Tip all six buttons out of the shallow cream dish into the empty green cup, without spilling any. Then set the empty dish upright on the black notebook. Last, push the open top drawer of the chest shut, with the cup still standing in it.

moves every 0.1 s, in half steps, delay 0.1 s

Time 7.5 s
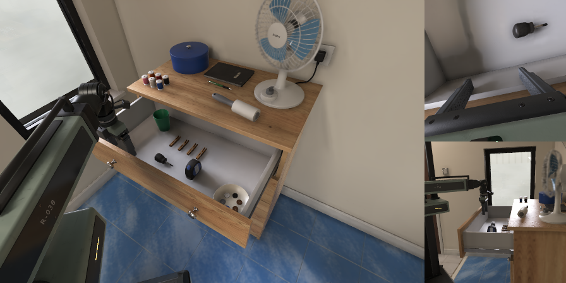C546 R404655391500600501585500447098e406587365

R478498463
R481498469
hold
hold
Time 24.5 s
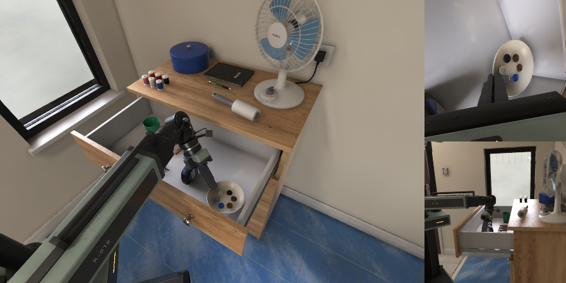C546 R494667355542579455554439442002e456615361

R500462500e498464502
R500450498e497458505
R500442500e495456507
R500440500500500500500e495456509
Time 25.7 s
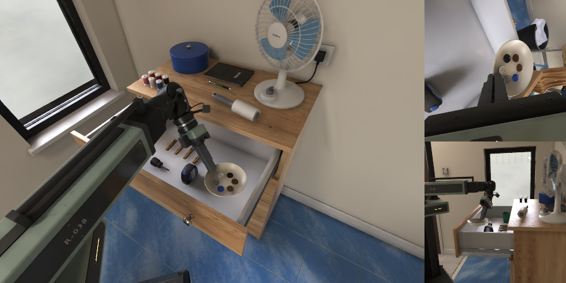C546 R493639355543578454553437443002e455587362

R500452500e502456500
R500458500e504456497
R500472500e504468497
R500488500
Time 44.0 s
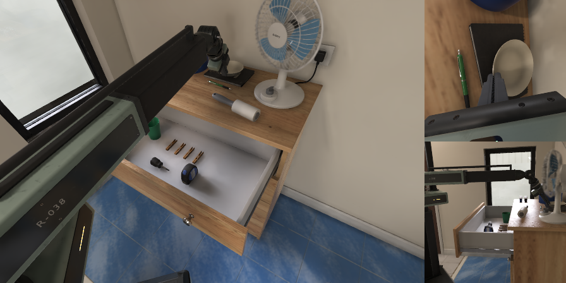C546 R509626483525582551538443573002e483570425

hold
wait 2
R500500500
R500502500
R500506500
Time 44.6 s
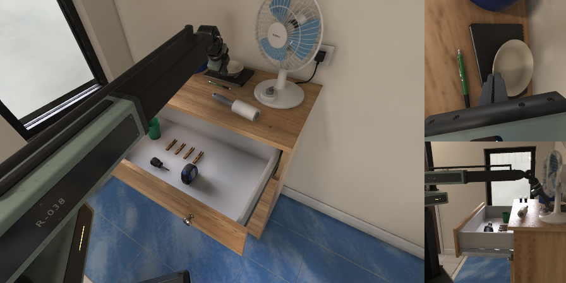C546 R509625483525582551538443573002e483570425

R500506500
R500506500
R500508500
R500508500
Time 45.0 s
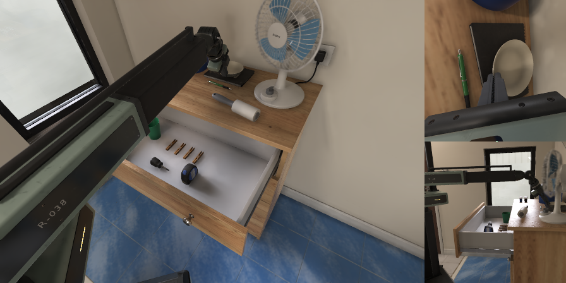C546 R509626483525582551538443573002e483571425

R500500500
hold
hold
hold
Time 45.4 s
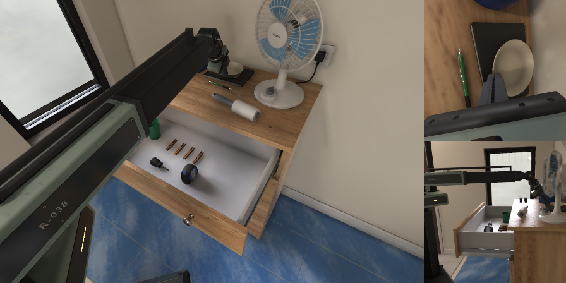C546 R509627483525582551538443573002e483572425

hold
R500500500500500500513
hold
hold
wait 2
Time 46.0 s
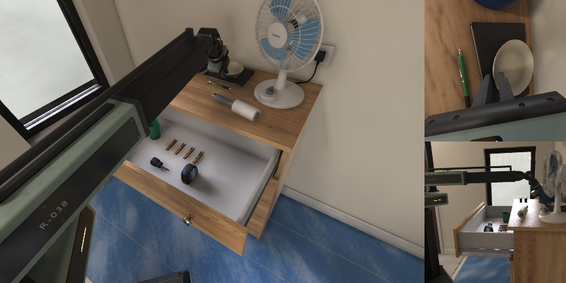C546 R509627483525582551538443573015e483572425

R497492496504500497500
R496484488510500496500
R490472477517500493500
R485464468521500491500
R472464452520500489500
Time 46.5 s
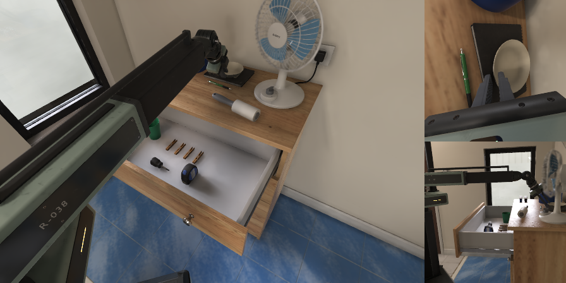C546 R508624480527578557536437569015e481572419

R460468440514502486500
R441484435501506482500
R426502441487508480500
R418512444476510480500
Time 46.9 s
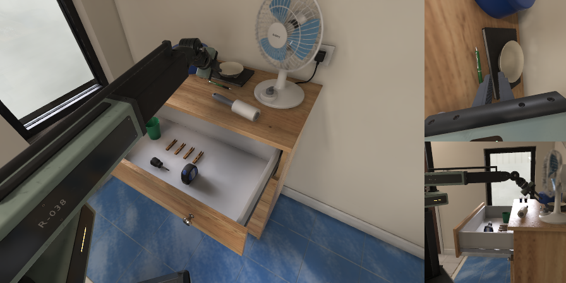C546 R499618468536569563530427562015e467572402

R415514437472512480485
R414512431473510484500
R417512428474510488500
R419512426474510490500
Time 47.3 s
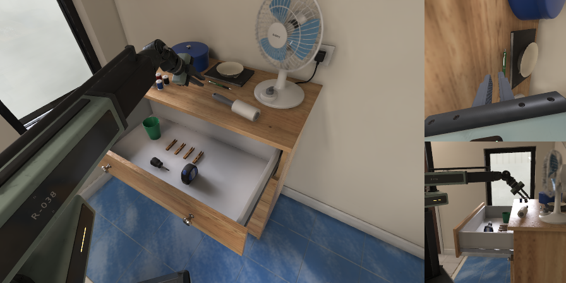C546 R481620454550572548524435572015e443572397

R419512424474508492500
R420512422475508494500
R420512420475508496500
R422512419475506498500
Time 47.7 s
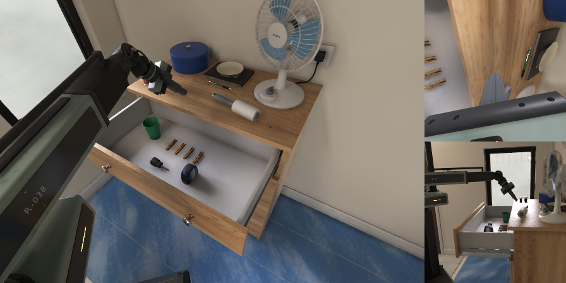C546 R464622438558575532524447581000e423572391

R422510417476506500500
R422510417476506500500
R422512417476506502500
R422512417478506504500
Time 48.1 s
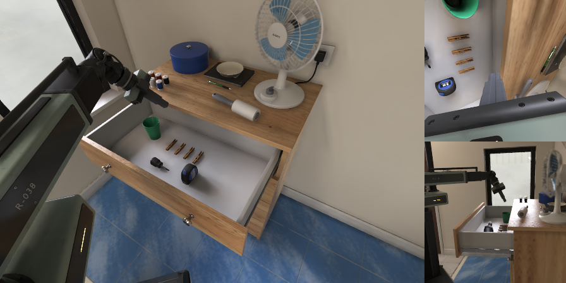C546 R447624420560578517527460588000e408572383

R421512415478506504500
R421510415479506505500
R421510415479506507500
R423508415481506507500
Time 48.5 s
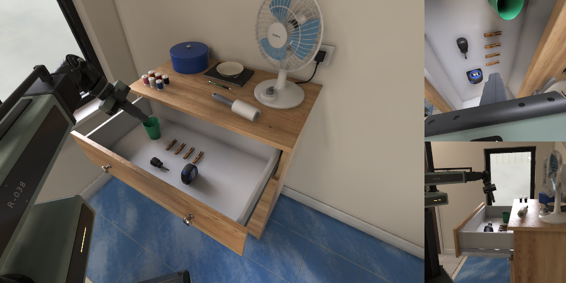C546 R430626401559581503531474592000e395572374

R423510415481504507500
R424510417481504509500
R424508417482504511500
R431506424484504511500
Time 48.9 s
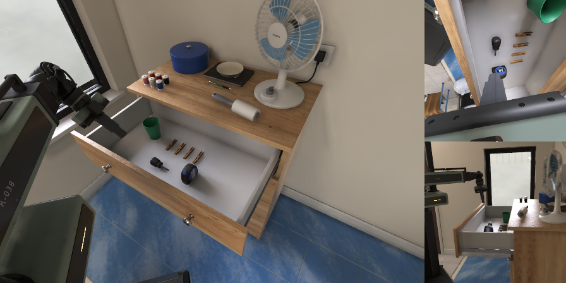C546 R414628383555583491534487593000e383572364

R441506437487504508500
R454506451489504508500
R466504465
R481502481495502505500
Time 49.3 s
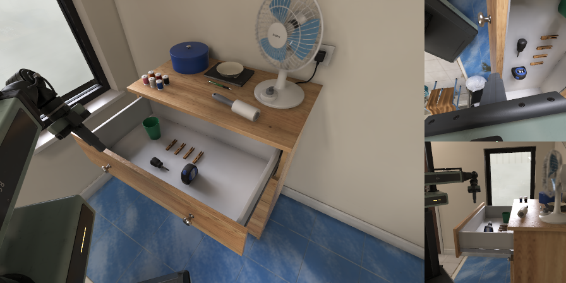C546 R401629369550585483536497593000e376572356

hold
hold
R500500500
hold
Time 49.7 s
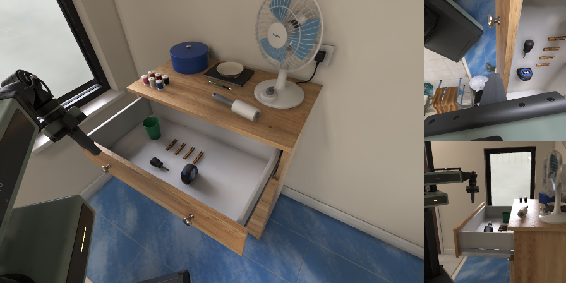C546 R399629366548585481537500593000e375572356

R500506500
R500518500e500518498
R500534500e500532498
R500546500e504542497
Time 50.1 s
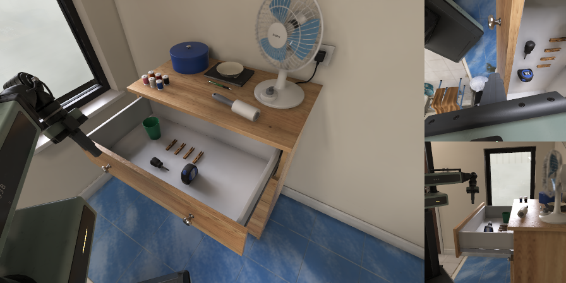C546 R399632366548586481537500593000e375574356

R500556500e507544495
R500556500e507544495
R500552500e504544497
R500552500e502544498
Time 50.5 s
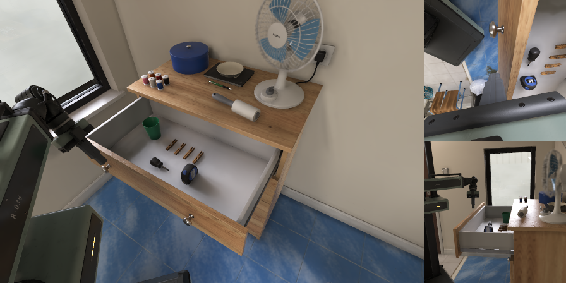C546 R399643366546587481537500593000e376583355

R500550500e502544498
R500546500e498544500
R500534500e494538501
hold
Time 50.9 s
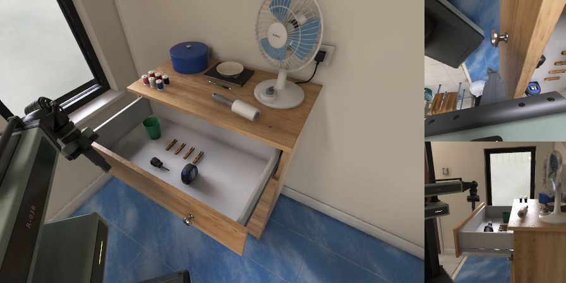C546 R399652366547586481537500593000e376593355

hold
hold
R505500505500498500500
R510500511500494500500
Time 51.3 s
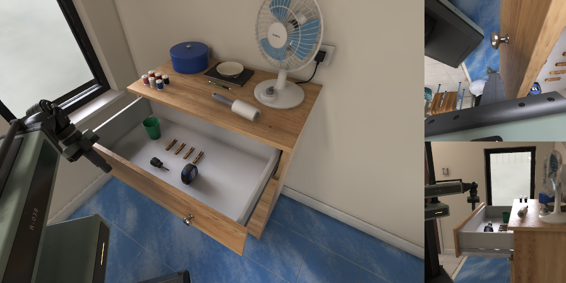C546 R399653366548586481537500593000e375596356

R512500514500490500500
R513500518500488500500
R514500526502486500500
R517500530502484500500
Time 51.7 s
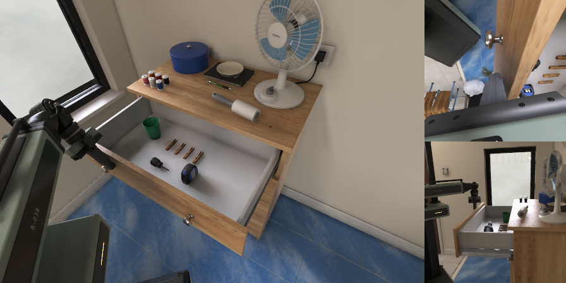C546 R401653370549586484530501595000e377596357

R525500541502480500500
R531500552502476500500
R534500557502472498500
R535500563504470499500
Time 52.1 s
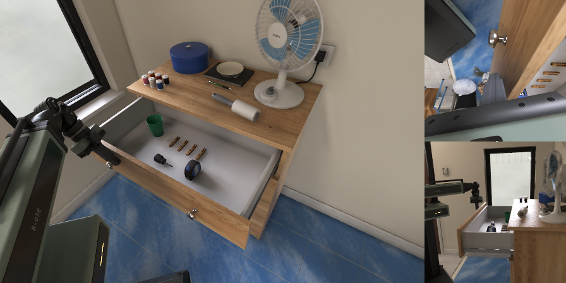C546 R405653375550586490517502599000e379596358

R538500569506468499500
R538500573504464499500
R539500579504460499500
R540500583506460499500
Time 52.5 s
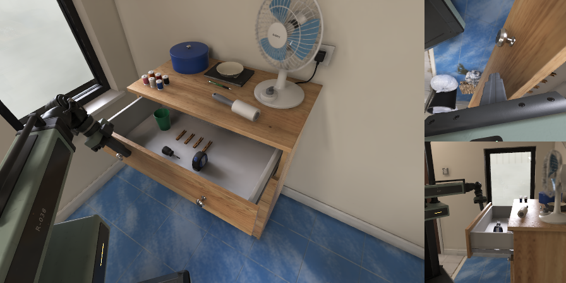C546 R413653386551586501495502600000e384596361

R538500583506460499500
R536500585504458501500
R536502585506458501500
R534502588506458501500
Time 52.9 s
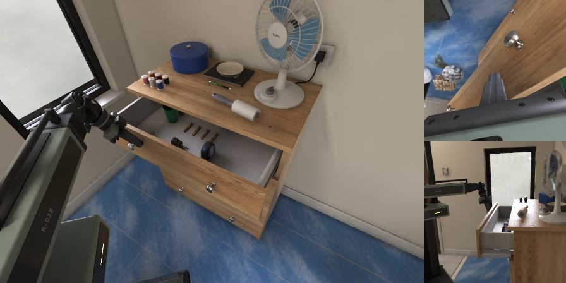C546 R422653399549586513469503595000e392596365

R533502588506458501500
R534500588504458501500
R533500588504458501500
R533500588506458501500
